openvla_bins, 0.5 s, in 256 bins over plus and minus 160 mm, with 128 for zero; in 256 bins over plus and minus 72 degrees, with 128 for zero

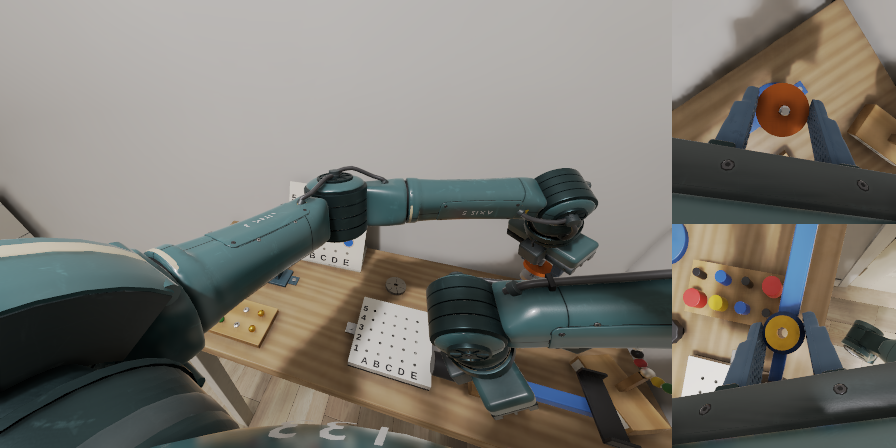R 225 216 366, 52 63 58, 11 63 -77, 35. L 394 74 503, 45 53 72, 45 57 -69, 46. Base. Head 33 39. Camera 513, 0 -78 -63

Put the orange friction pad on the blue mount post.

128 128 128 128 128 128 57 128 135 134 128 128 128 87 128 128 128 128 128
